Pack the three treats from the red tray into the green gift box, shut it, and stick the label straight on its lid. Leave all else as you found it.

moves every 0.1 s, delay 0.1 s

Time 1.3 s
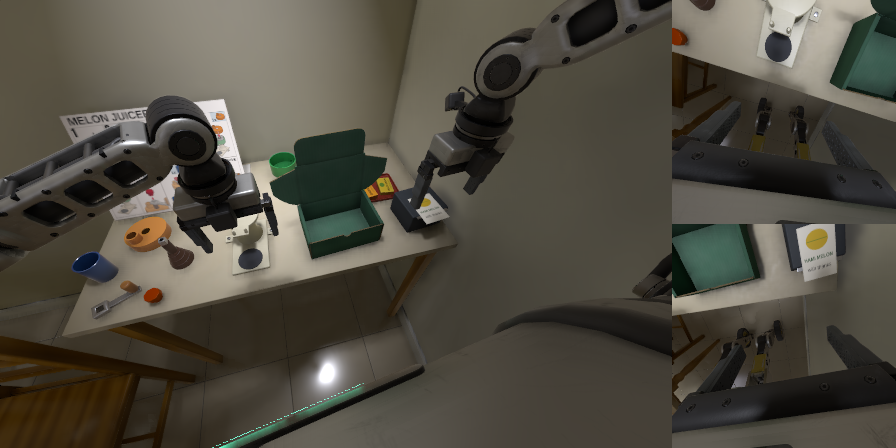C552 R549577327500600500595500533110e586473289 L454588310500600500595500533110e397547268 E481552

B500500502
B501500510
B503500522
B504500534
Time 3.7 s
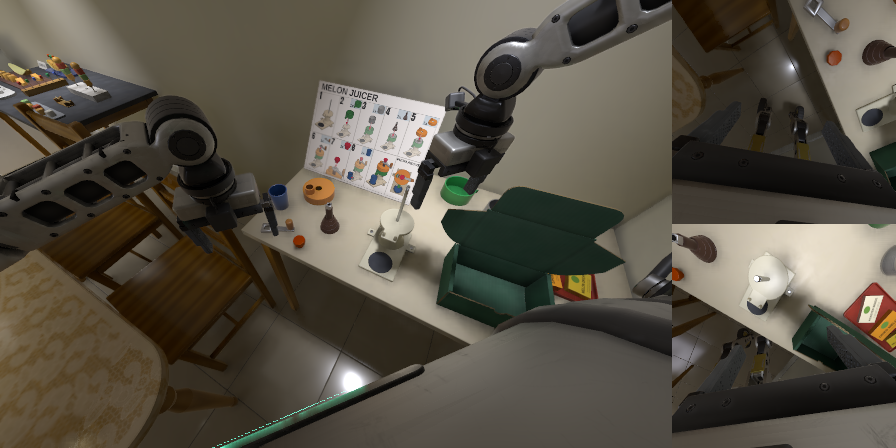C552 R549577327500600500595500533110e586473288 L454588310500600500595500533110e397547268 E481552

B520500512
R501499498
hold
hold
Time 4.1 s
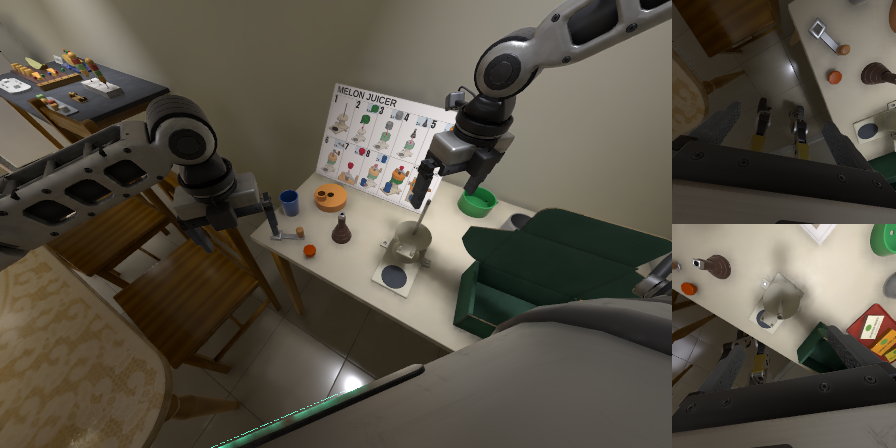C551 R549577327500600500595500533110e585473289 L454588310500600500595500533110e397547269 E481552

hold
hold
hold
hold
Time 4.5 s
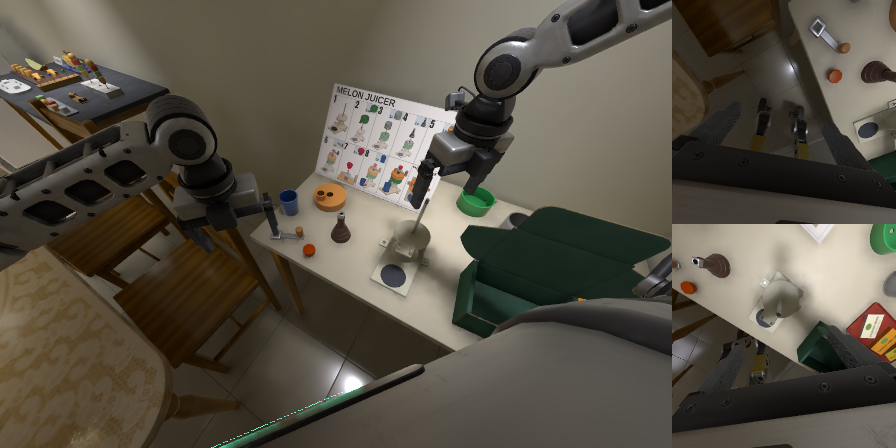C552 R549577327500600500595500533110e586473289 L454588310500600500595500533110e397547268 E481552

E490494
E466479
E440463
E427456
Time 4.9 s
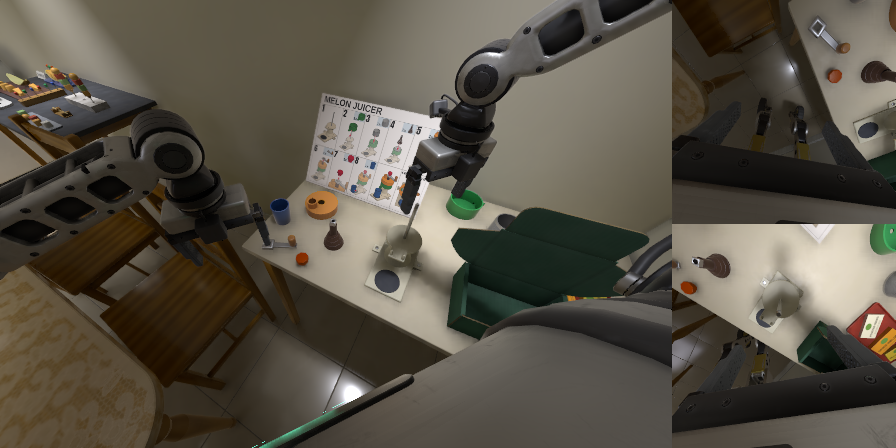C547 R538579332500600500590500543110e578475297 L445590303500600500590500543110e393549255 E474548

E438462
hold
hold
hold
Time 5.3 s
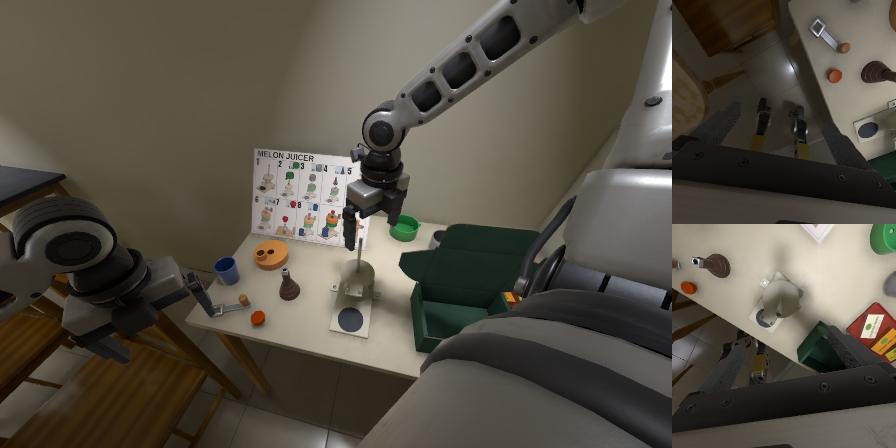C540 R516581336500600500579500561110e562477311 L431593289500600500579500561110e390551231 E462540

hold
hold
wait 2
R507495499500497501500e518506497
R515490498499494503500e539514493
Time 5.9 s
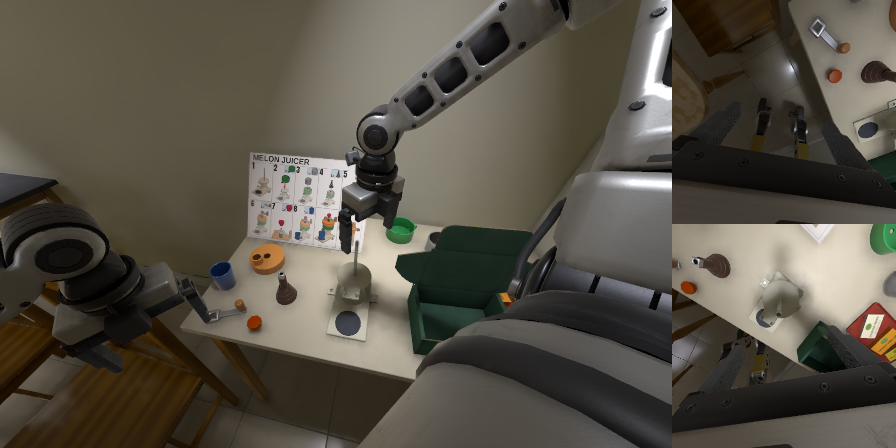C540 R516581336500600500578500563110e565478311 L431593289500600500579500562110e391552230 E462540

R526485497498490505500e558524486
R533481495499486506500e562527475
R536480494499484507500e552521465
R536481494499484507497e540513460
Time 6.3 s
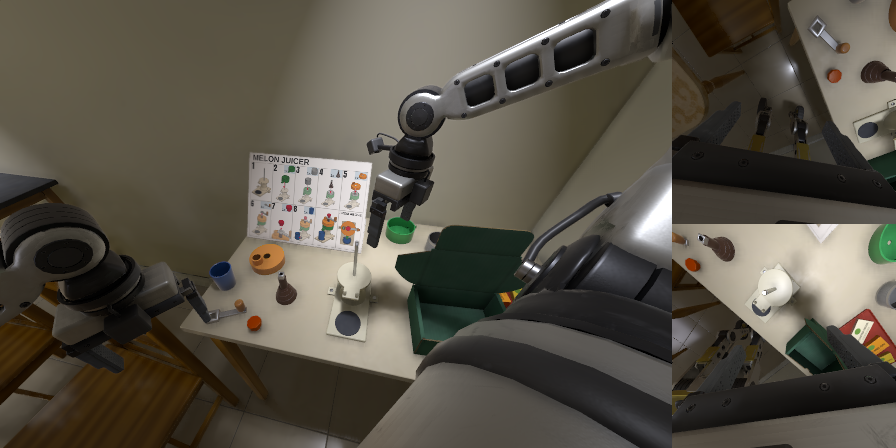C540 R529573334490599497564509577110e590489300 L431593289500600500579500562110e390552230 E462540

R537482493500484506500e531508458
R540483493501484506495e524506456
R542485494502483505500
R543487494503483504494
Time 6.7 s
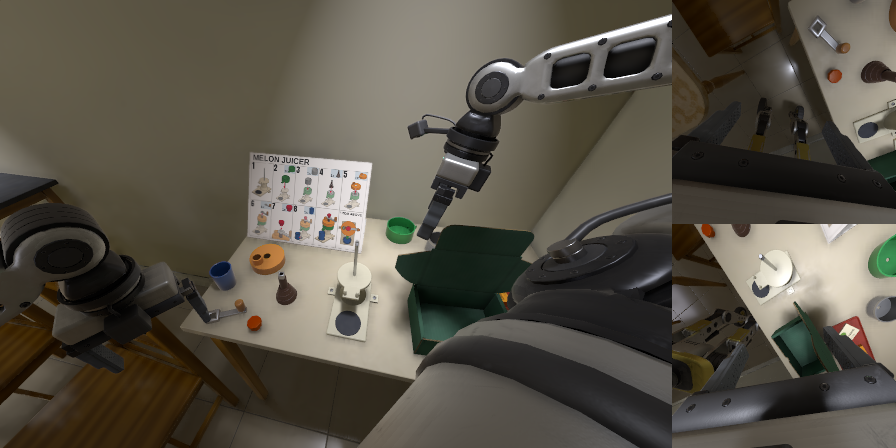C540 R546565331481598495541513590102e602492281 L431593289500600500579500562110e390552231 E462540

R545490494503483503500
R546493493503483502494
R546496494504483501500e510514471
R546499495504483500496
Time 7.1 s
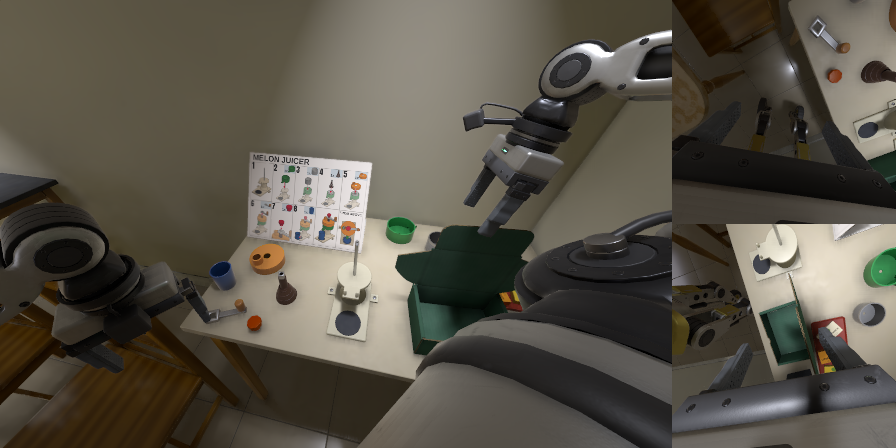C540 R566562328478597495515509598090e607498266 L431593289500600500579500562110e390552231 E462540

R544503496504483499500
R541507497504483498496
R536511500504483497500
R534513502504483497496
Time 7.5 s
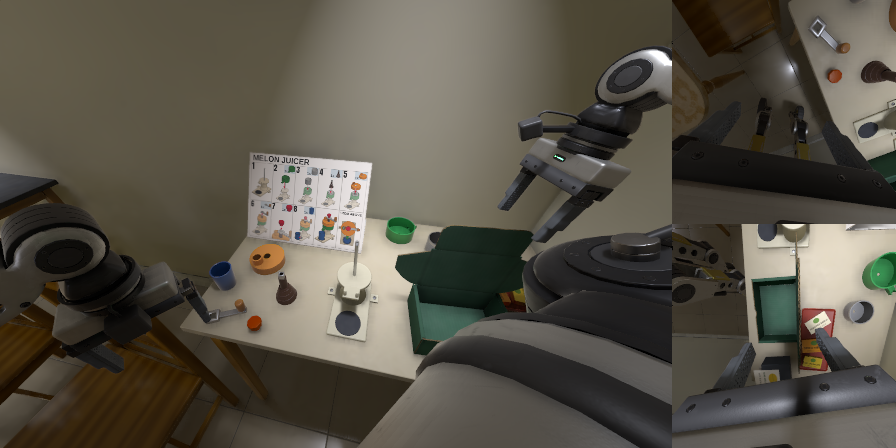C540 R584565327481598495489503599082e610503260 L431593289500600500579500562110e390552231 E462540

R531515503504482497500
R529517504504482496497
R528519506504483496500
R527520507504483496497
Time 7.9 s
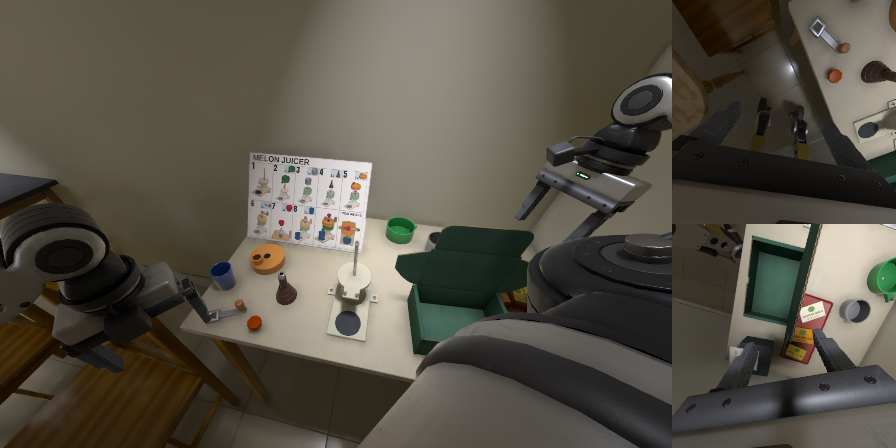C540 R597573329487599497463498593075e611508260 L431593289500600500579500562110e390552230 E462540

R525521507504483496500
R524522507503483495500
R523522508503483495500
R522523509503483495494
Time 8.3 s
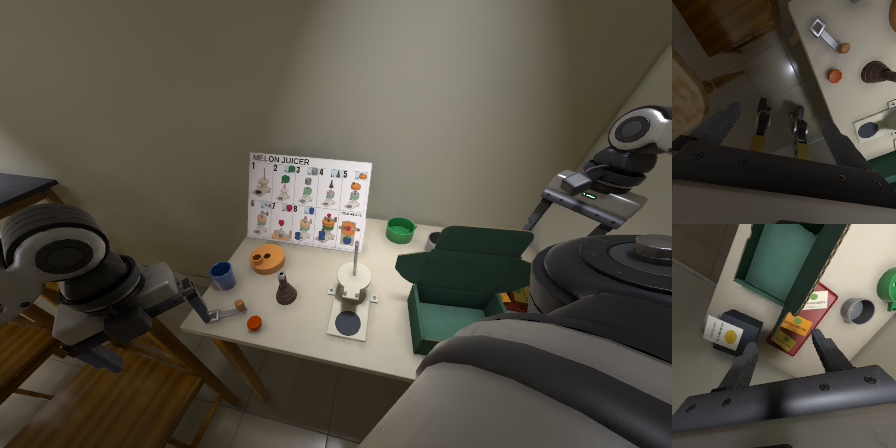C540 R608583332494600499440497580072e613512263 L431593289500600500579500562110e390552230 E462540

R522524509503483495500
R522526509503483495500
R522528509502483495500
R522530509502483495500
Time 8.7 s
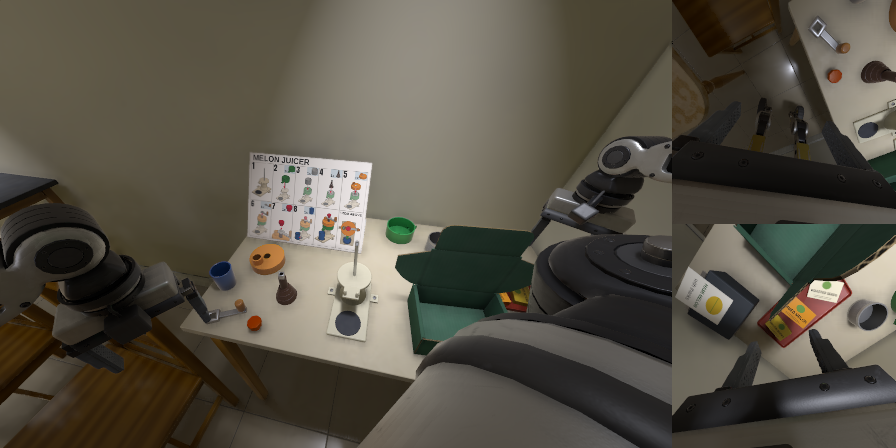C540 R618594336501600502421499561066e614517267 L431593289500600500579500562110e390552231 E462540

R521533509502483495500
R521537509502484495500
R519542508502486496500
R515544507501488496500
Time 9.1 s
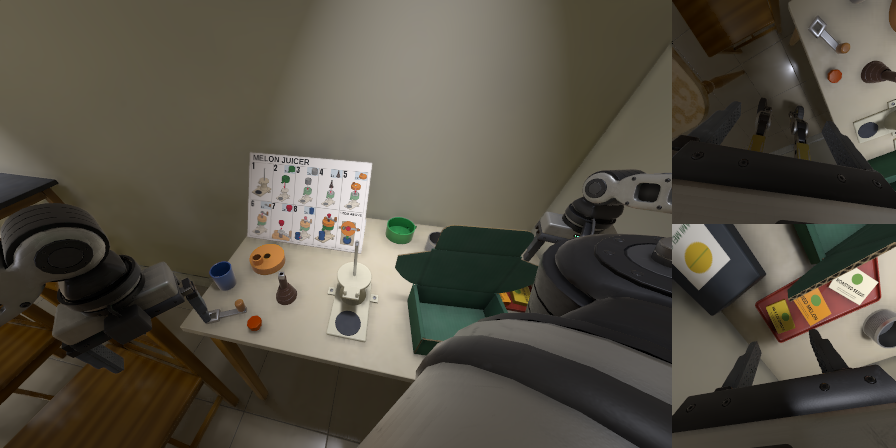C540 R627611340506600505409504540066e614523274 L431593289500600500579500562110e390552230 E462540

R509536504501492497500
R504523501
R501511500
R500503500500500500500
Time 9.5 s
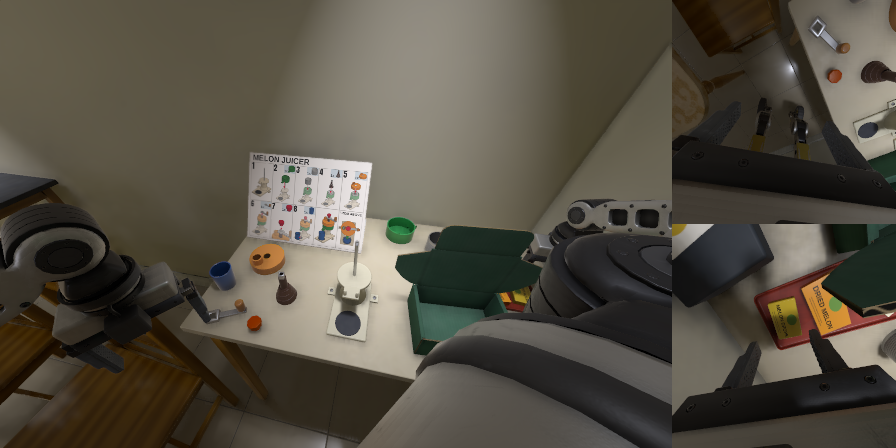C540 R629623341509599507406506533066e613527279 L431593289500600500579500562110e390552231 E462540

hold
hold
R500506501500500500497
R500514501
R500523502500500499497
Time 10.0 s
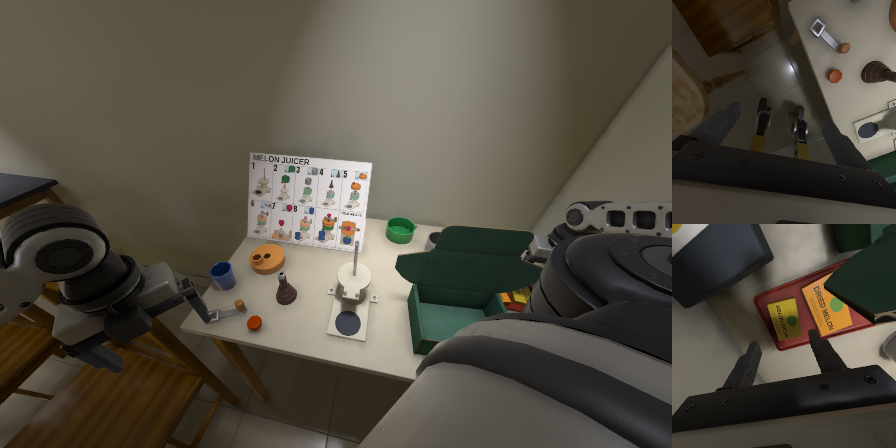C540 R630625342508599507406506533063e613528281 L431593289500600500579500562110e390552231 E462540

R501528502
R501527501
R500522500
R500518500
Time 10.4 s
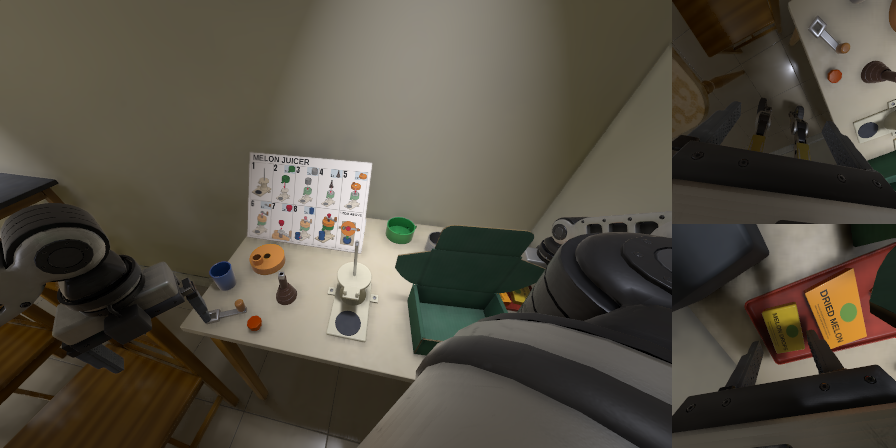C540 R630636342509599506406507533060e611533287 L431593289500600500579500562110e390552230 E462540

R500514500
R500507500
hold
hold
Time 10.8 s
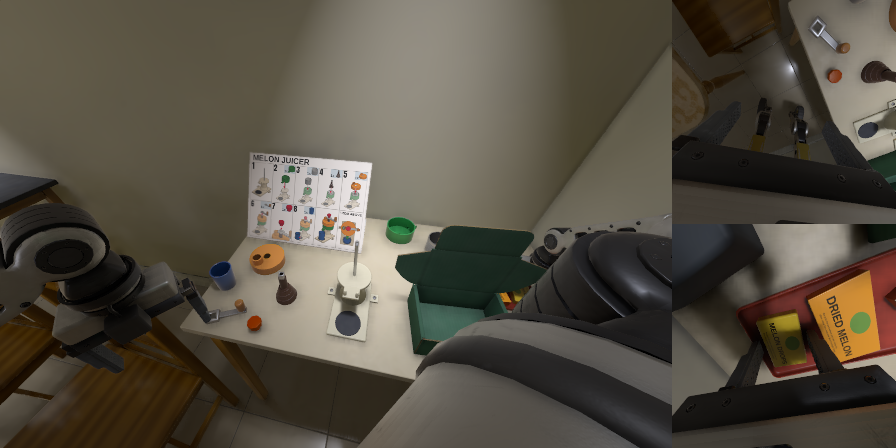C540 R630641342509599507406507533060e610535290 L431593289500600500579500562110e390552230 E462540

R500500500500500500497
hold
R500500501500500500497
hold
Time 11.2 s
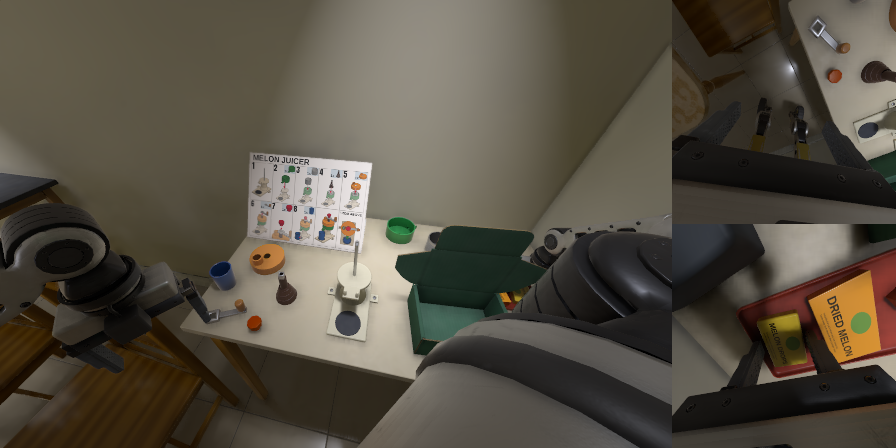C540 R630641342509599507406507533054e610535290 L431593289500600500579500562110e390552231 E462540

R500500500500500500497
hold
R500500500500500500497
hold
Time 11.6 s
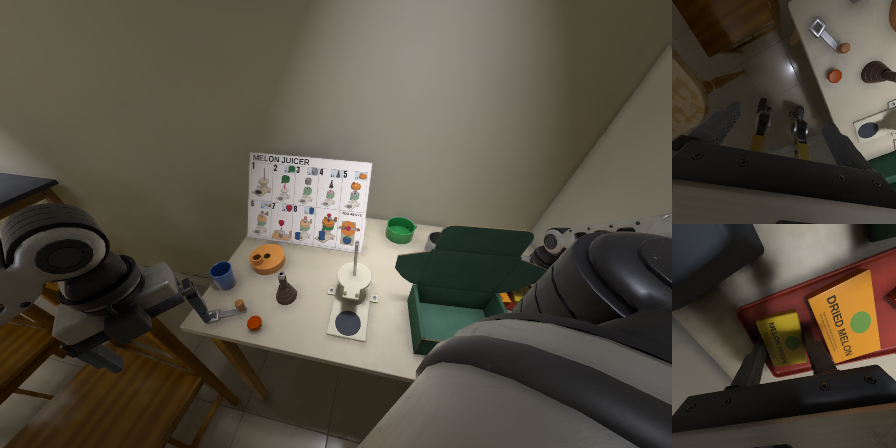C540 R630641342509599507406507533048e610535290 L431593289500600500579500562110e390552231 E462540

R500500500500500500497
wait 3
R500492500
R500482500500501500500
R502469498499504500500
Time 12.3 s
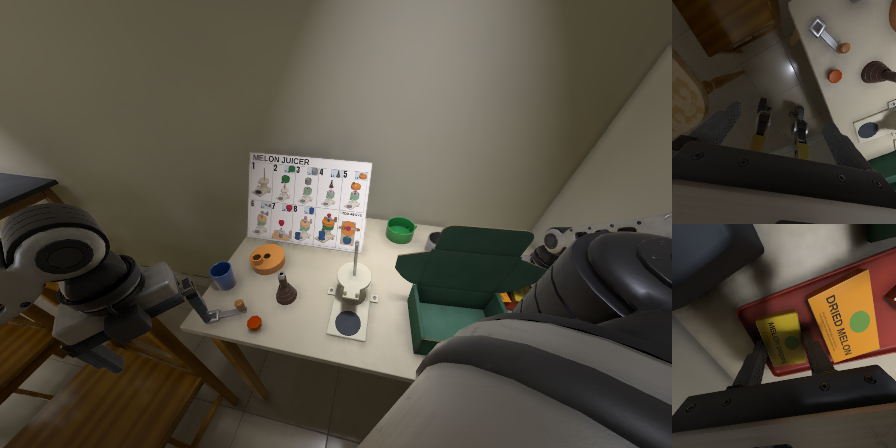C540 R630638342509599507406507534048e611533288 L431593289500600500579500562110e390552230 E462540

R503458498498507500500
R506453498497510500500
R507455498496514500500e503489487
R506462494496516500500e502490490
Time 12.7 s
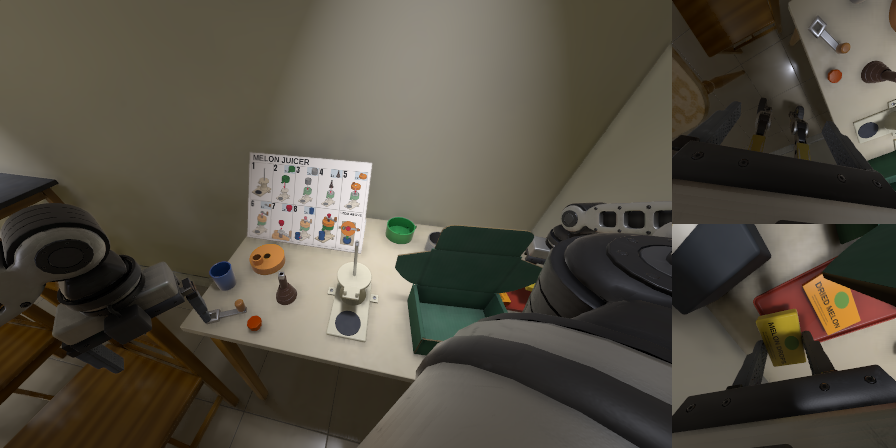C540 R632620341510599502411508545048e613526280 L431593289500600500579500562110e390552231 E462540

R503470490496517500500
R499478481497518499500
R494485473498517499500
R490493464498517499500
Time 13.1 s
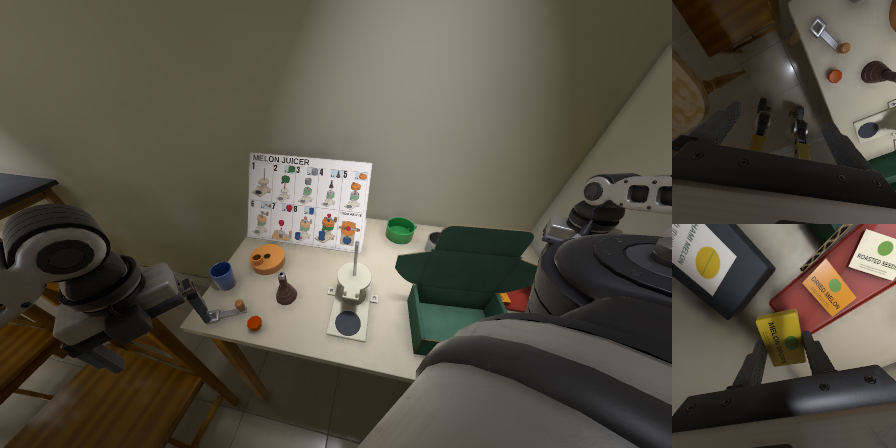C540 R632608335511599494426512566048e614520273 L431593289500600500579500562110e390552230 E462540

R485499458499517499500
R480503456500517499500
R476506458501517499500e497489468
R471507465502517498500
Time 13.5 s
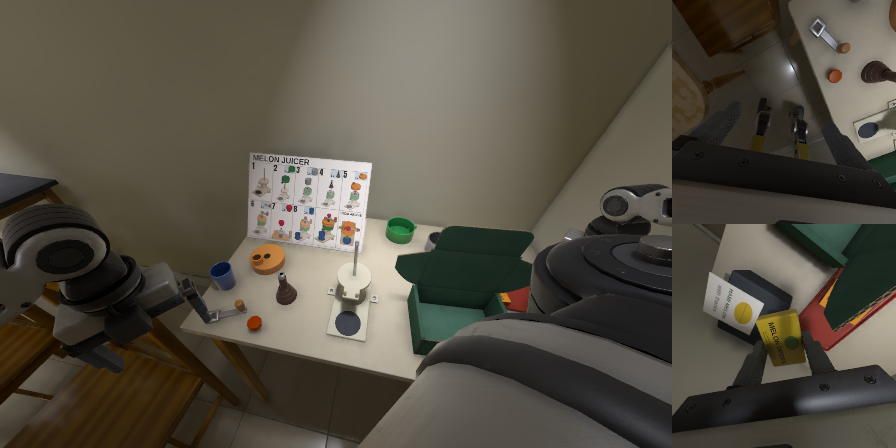C540 R625608317511599491446514583048e613513260 L431593289500600500579500562110e390552231 E462540

R466506474502517499500
R462504484503517499500e494483502
R459504492503517499500
R455504499503517500500
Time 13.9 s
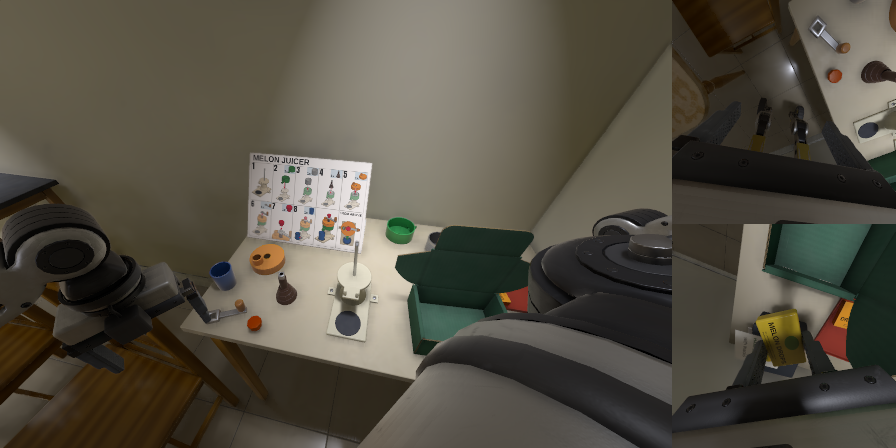C540 R609610307511599493469511594048e611507258 L431593289500600500579500562110e390552231 E462540

R454504505504517500500
R454507508504517499500e505513520
R457511510504515499500e506519525
R468512508503511500500e504517523
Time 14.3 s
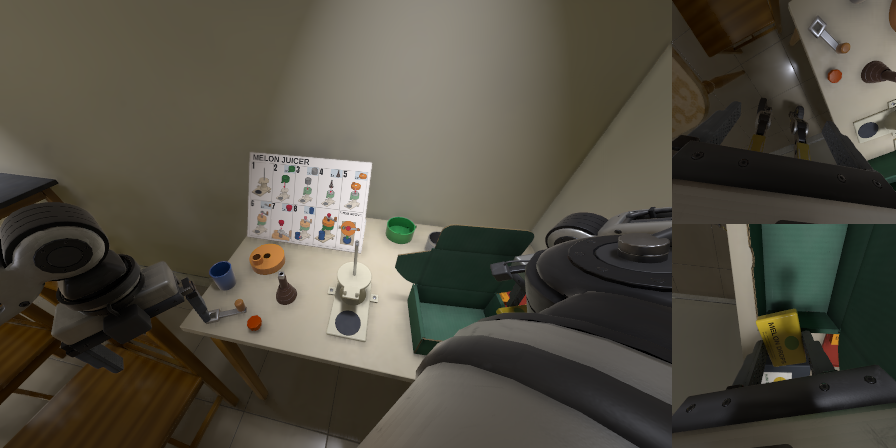C540 R589613309511599496493505600048e613512267 L431592289500600500579500562110e390551231 E462540

R481510505502507501500e502512515
R491505502501504501500
hold
hold
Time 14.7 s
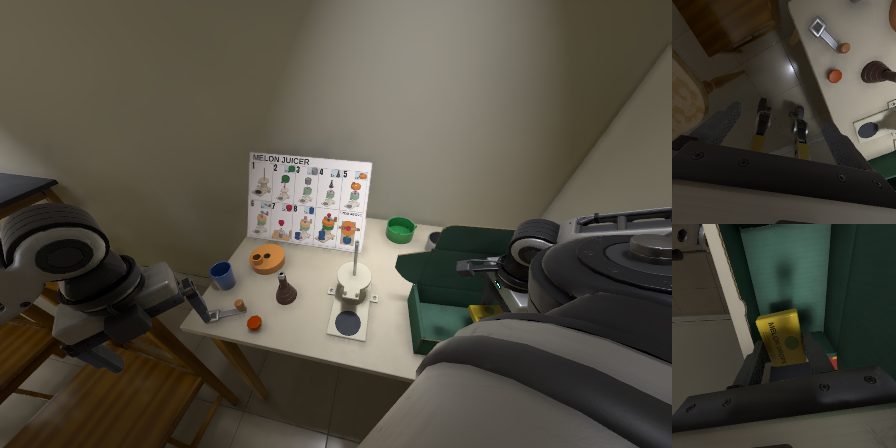C540 R582616311510599498503502600048e613515271 L431593289500600500579500562110e390552230 E462540

hold
R496507501500502500500
R491515502501504499500
R486525504501505499500
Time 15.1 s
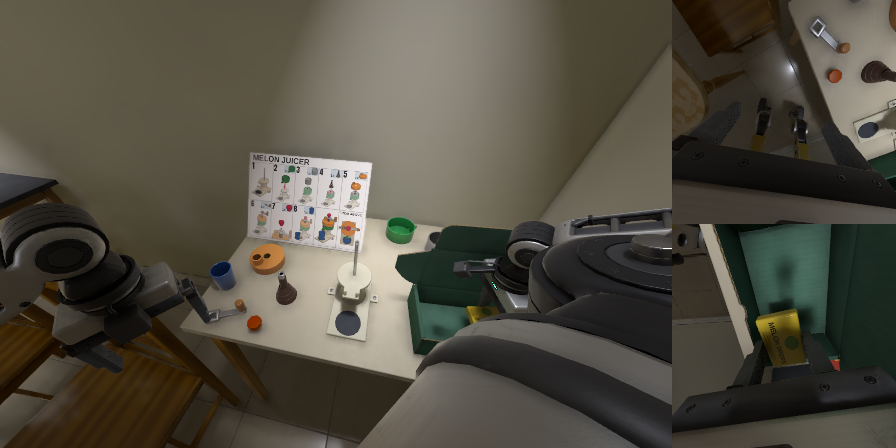C540 R580619311511599498506502600048e613518274 L431593289500600500579500562110e390552231 E462540

R485534504501506500500
R489537503501504500500e494522534
R493535502501502500500e491518533
R496526501e490509529
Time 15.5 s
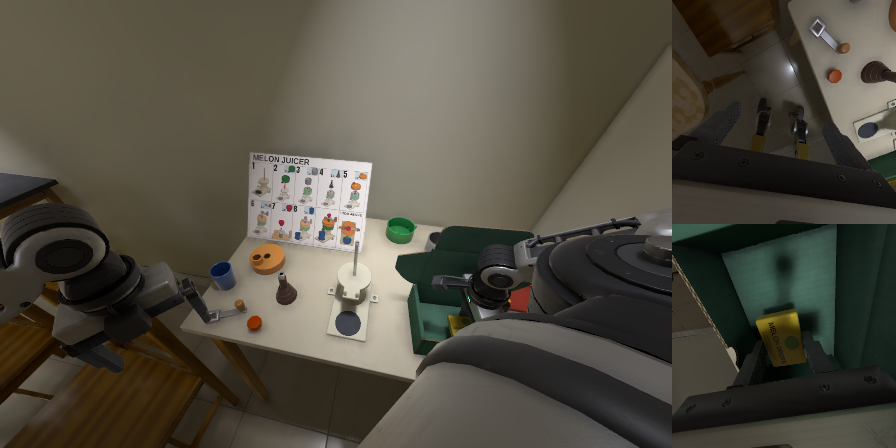C540 R575635313511599499512500599048e610526290 L431593289500600500579500562110e390552230 E462540

R498517500e492503521
R500510500e492501516
R500507500500501500507
hold
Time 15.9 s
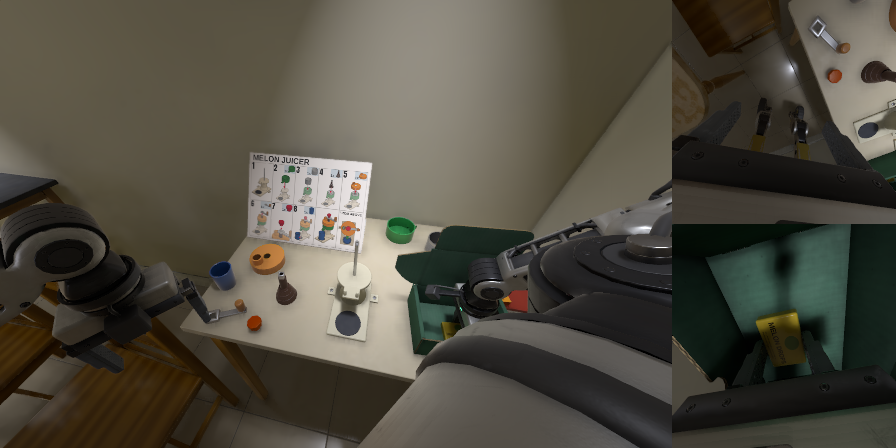C540 R574641312511599498513500599053e607527298 L431593289500600500579500562110e390552230 E462540

hold
hold
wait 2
R500492500
R501481500500499500500
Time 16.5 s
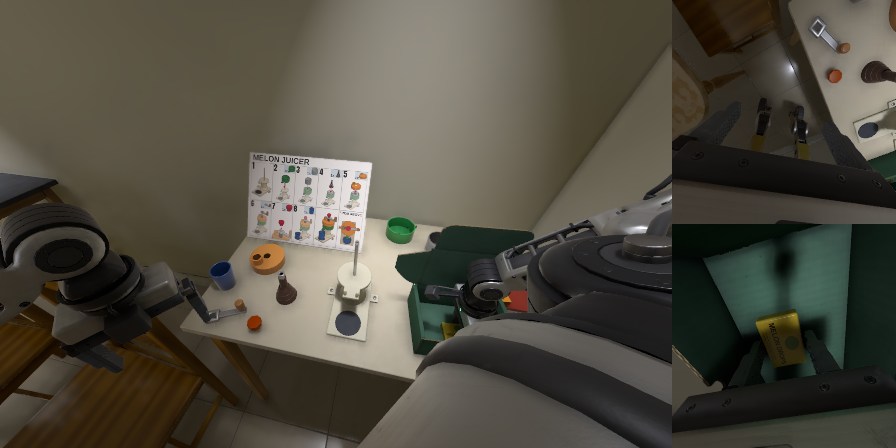C540 R574640313510599498513500599055e607527297 L431593289500600500579500562110e390552230 E462540

R507468498500498500500
R512458497500496499500
R521456496500492499500e507469456
R531459495499488498500e503467454
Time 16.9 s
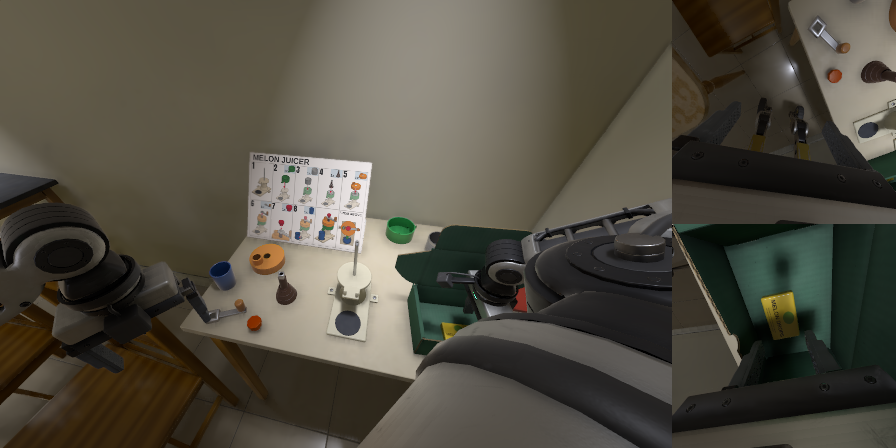C540 R580623311512599499506500600055e612515281 L431593289500600500579500562110e390552231 E462540

R540468493498485498500e497467460
R546478493497483498500e494470468
R548486493497483497500
R547492494498483497500
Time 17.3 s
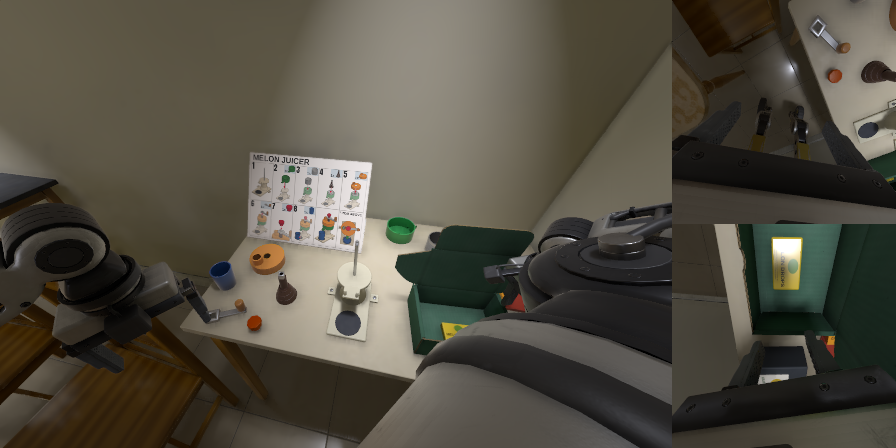C540 R599612309515599499482504598055e609503267 L431593289500600500579500562110e390552231 E462540

R546495496497482497500
R544495500497482497500e497493496
R540495506497482498500e500500497
R536496512496482499503
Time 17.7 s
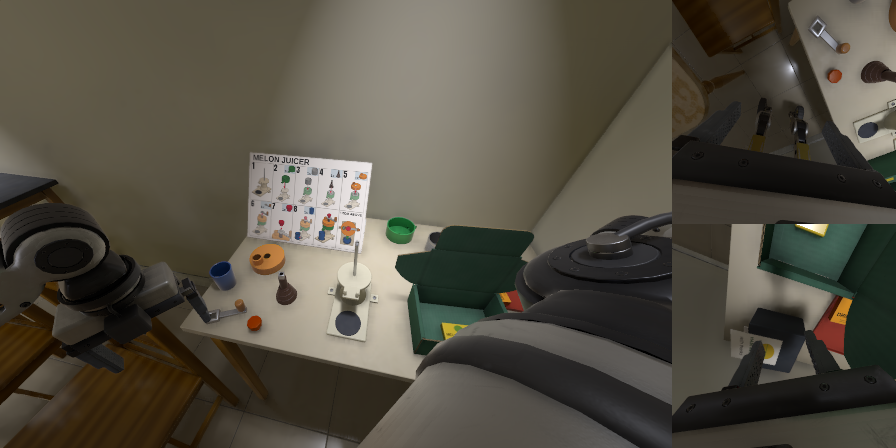C540 R618610309519598499457509590055e608499264 L431593289500600500579500562110e390552231 E462540

R531497520496482499500
R526497528497482499503
R519498538497482499500
R512499544496482500503
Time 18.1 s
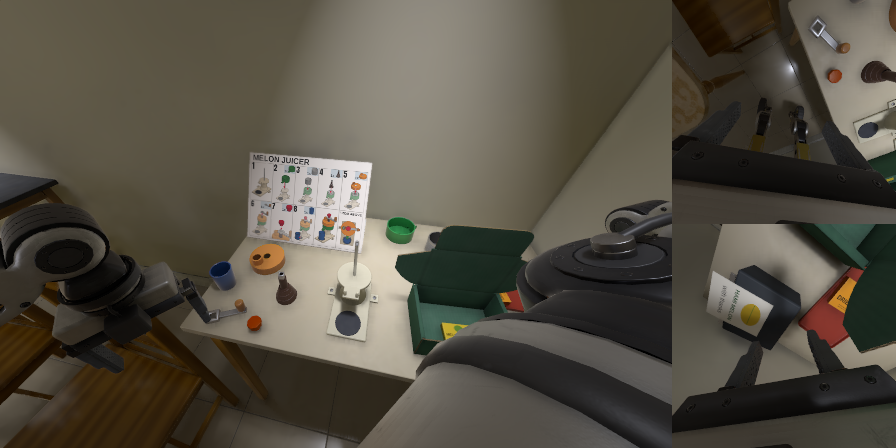C540 R630609321520598499434514574061e610504271 L431593289500600500579500562110e390552231 E462540

R505501543496482501500
R499503537497483502503
R493505530498483502500
R488506524498482503500
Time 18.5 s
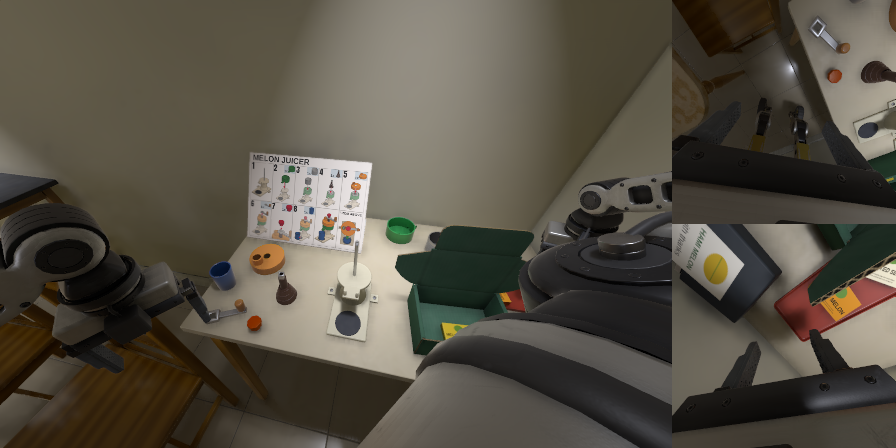C540 R630610338517598499417515553067e610512281 L431593289500600500579500562110e390552230 E462540

R482508517498482504500
R478510512499483504505
R476513509499483504500
R475517507499483504500
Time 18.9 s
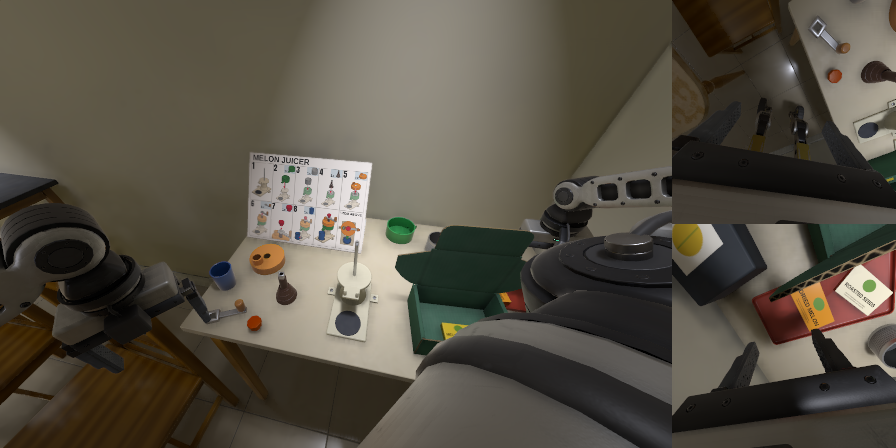C540 R620614344511599501405511528072e610516286 L431593289500600500579500562110e390552231 E462540

R476525505499484504500
R478532504500486503500
R486529503500491502500
R495520502
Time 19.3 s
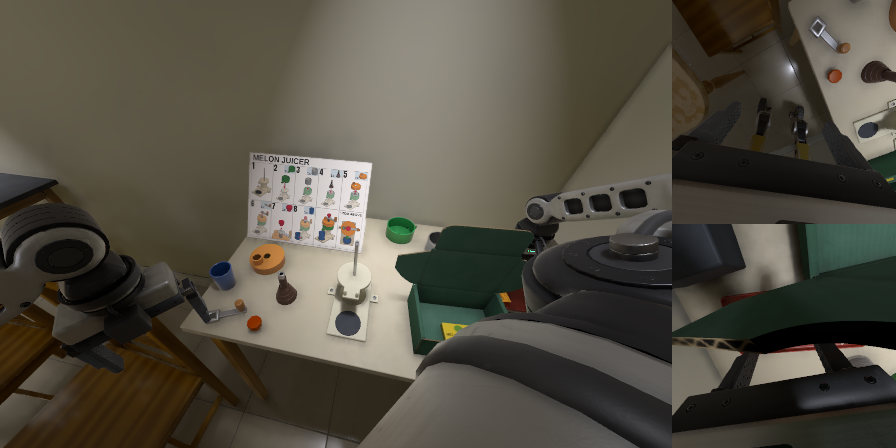C540 R611626346506600501401506508072e609521293 L431593289500600500579500562110e390552230 E462540

R499510500
R500503500501500500500
R500500500
hold
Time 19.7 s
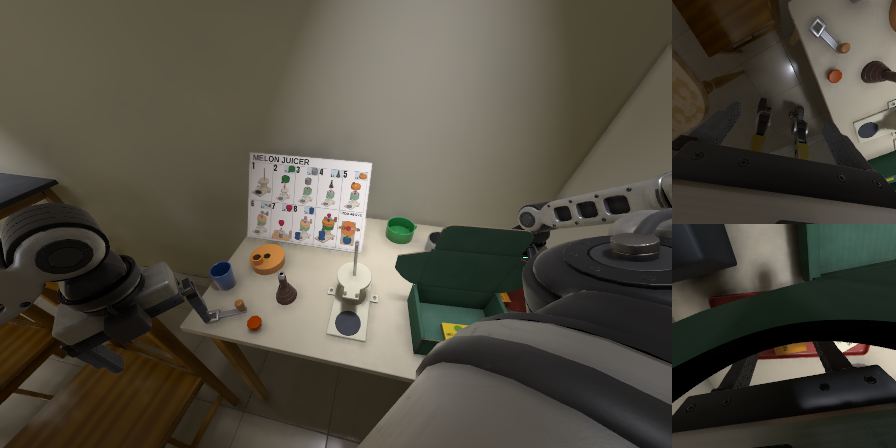C540 R611629346506600502400506508072e608522294 L431593289500600500579500562110e390552231 E462540

R500501500500500500497
R500506500
R500513500499500499497
R500520500
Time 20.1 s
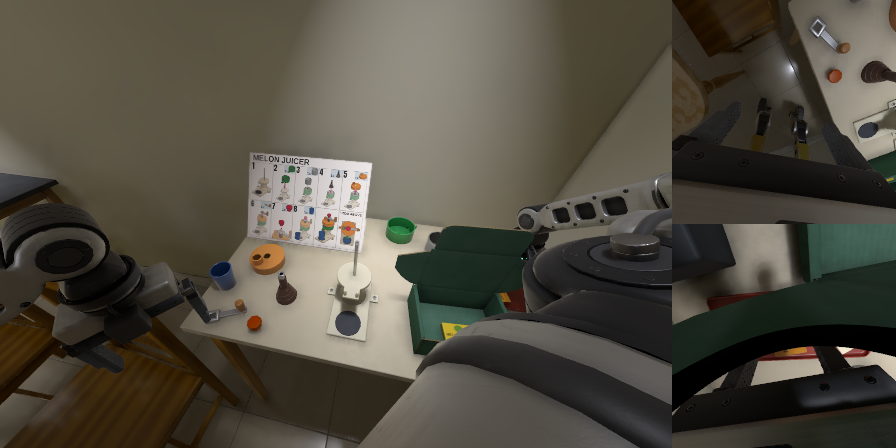C540 R611632346507600501401507508067e607524296 L431593289500600500579500562110e390552231 E462540

R500524500
R500521500
R500515500
R500508499
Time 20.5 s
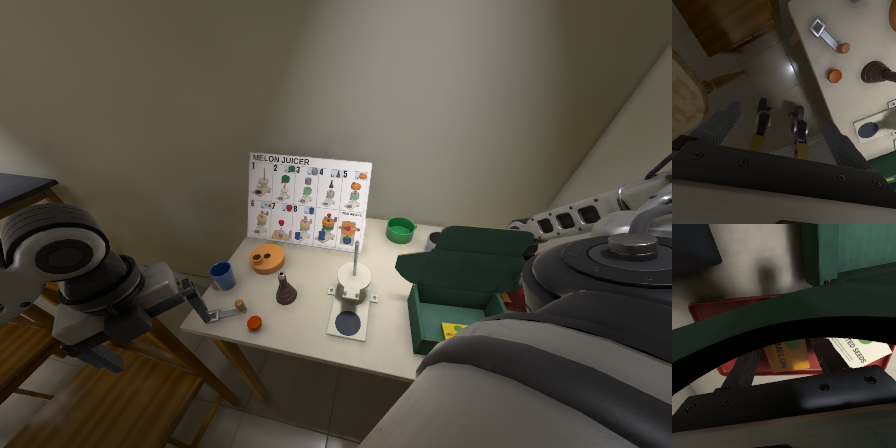C540 R611641346507600501401507508067e605528302 L431593289500600500579500562110e390552230 E462540

hold
R500500500
R500500500500500500497
hold
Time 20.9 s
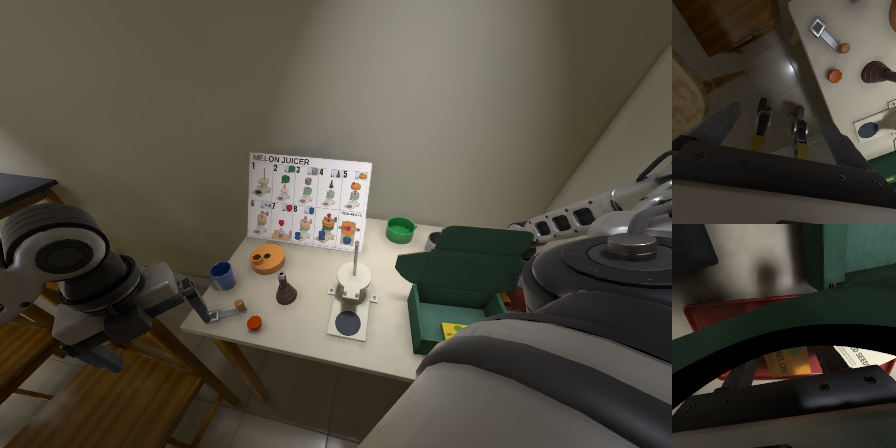C540 R611642346507600501401507508064e604528303 L431593289500600500579500562110e390552230 E462540

R500500500500500500497
hold
R500500500500500500497
hold
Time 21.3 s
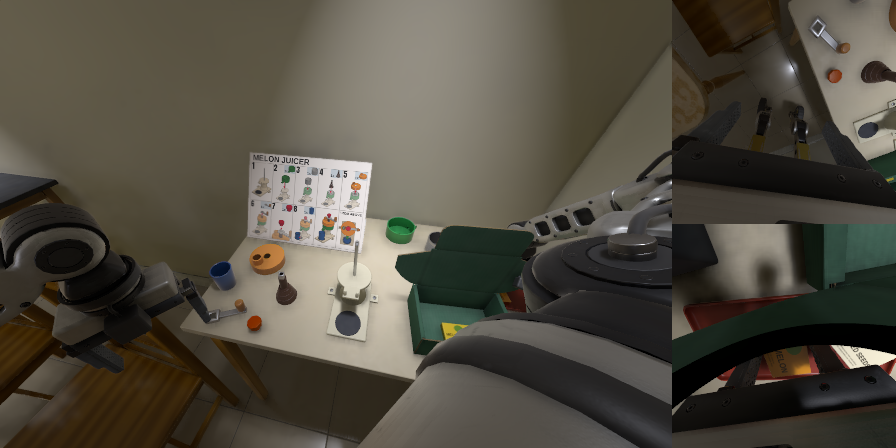C540 R611642346507600501401507508058e604528303 L431593289500600500579500562110e390552230 E462540

R500500500500500500497
hold
R500500500500500500497
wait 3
R501492500
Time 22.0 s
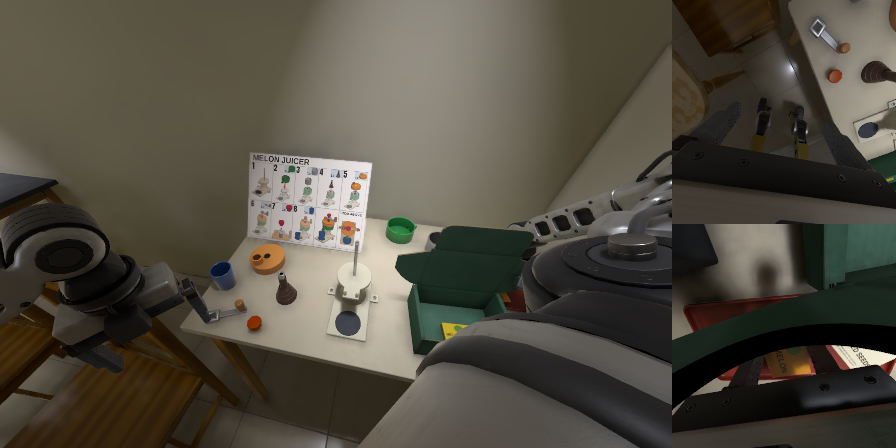C540 R611642346507600501401507508054e604528303 L431593289500600500579500562110e390552230 E462540

R503483501500502500500
R511472501500507499500
R517463501499513499500
R522463501499516499500e508490482
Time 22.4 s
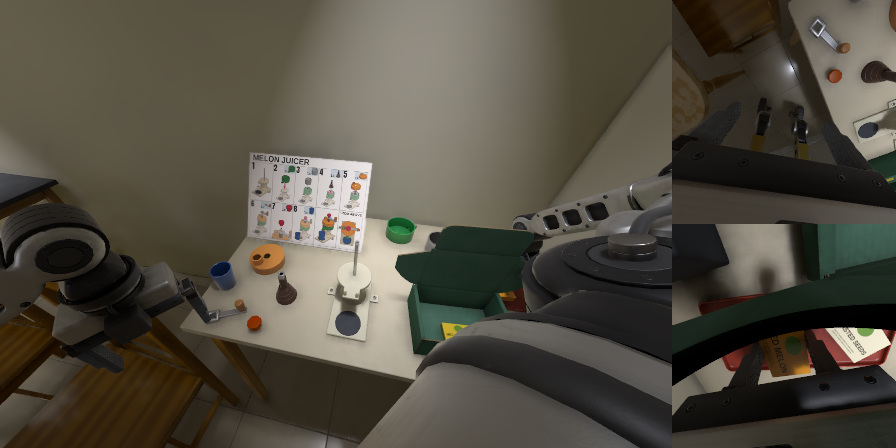C540 R615632346508600500401508515054e608523296 L431593289500600500579500562110e390552230 E462540

R524468502499517499500e506494484
R523472500499517498500
R521474496499517498500
R518477489500517498500
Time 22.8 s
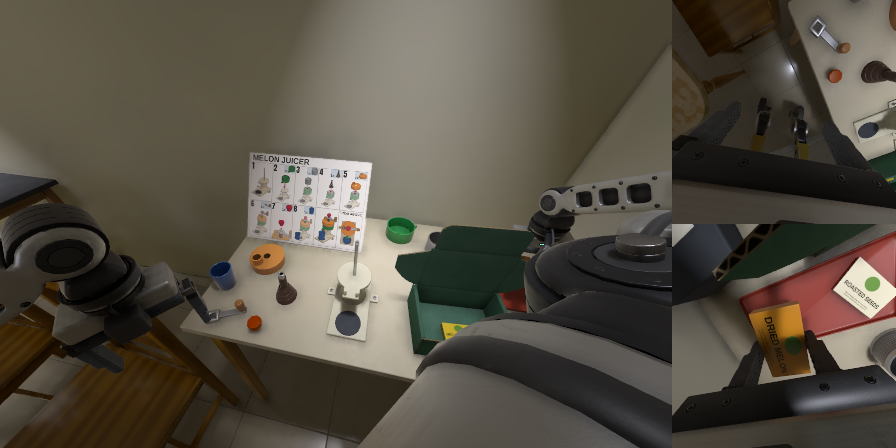C540 R624618346510599497409511540054e610520290 L431593289500600500579500562110e390552230 E462540

R515480483501517498500
R510483474501517499500
R505486466501517499500
R500490458502517499500
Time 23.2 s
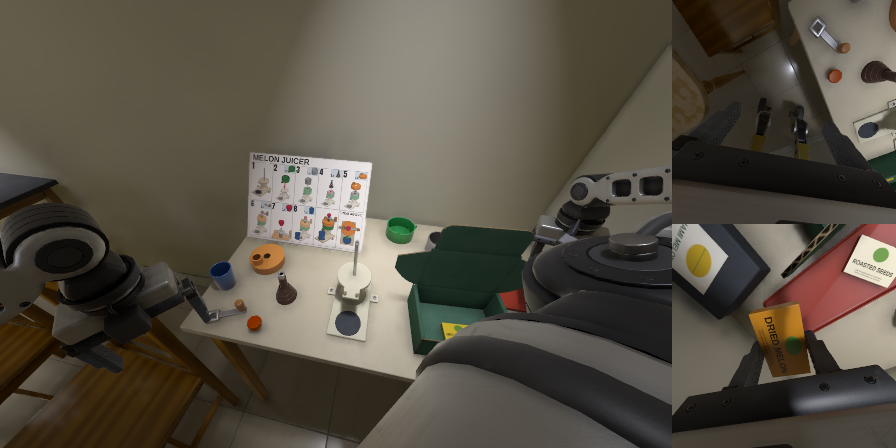C540 R630609337511599495423512563054e611513280 L431593289500600500579500562110e390552230 E462540

R496493452502516500500
R490496452501516501500
R483499457501516501500
R476502466502517501500
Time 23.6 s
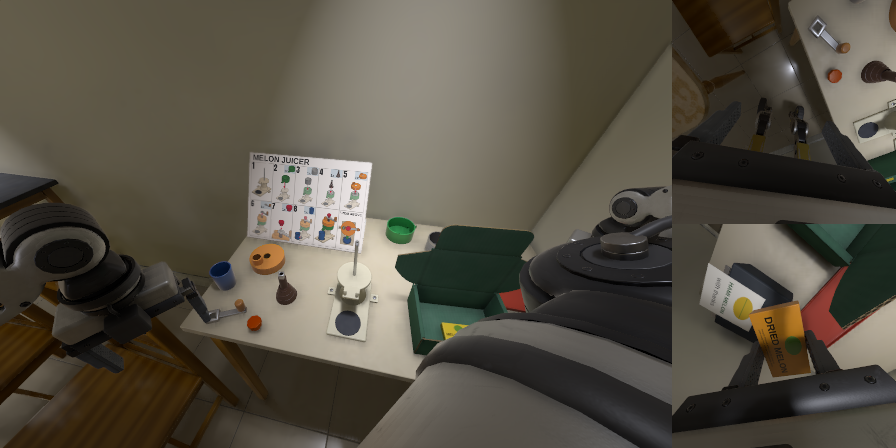C540 R627607316510599495441510580054e610503265 L431593289500600500579500562110e390552231 E462540

R471504474502517501500
R466506484502517501500
R461507492502518502500
R457509499502518502500
